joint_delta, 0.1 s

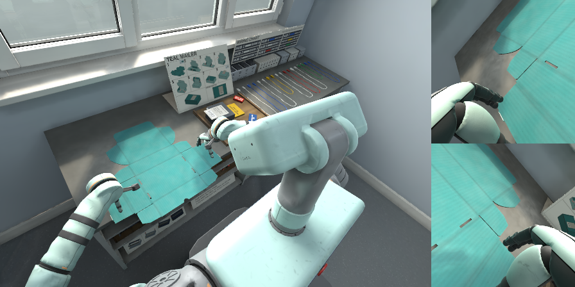R joints 50 54 -46 114 72 -99 91, 496 -190 788, -17 0 -99, 99 0 -17, 81, tips 13 -10 103, 18 89 104, 4 90 105. L joints 43 57 -39 116 72 -98 86, 489 225 789, -17 0 -99, -99 0 17, 81, tips 13 10 103, 18 -89 104, 3 -89 105. Torso joints 181. Base. Camera 60 244 1537, 44 -50 -75, -63 -76 14

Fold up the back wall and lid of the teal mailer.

R499505501512502495508500t500500500i500500500m500500500 L498505502512501496507500i500500500m500500500 B502500500
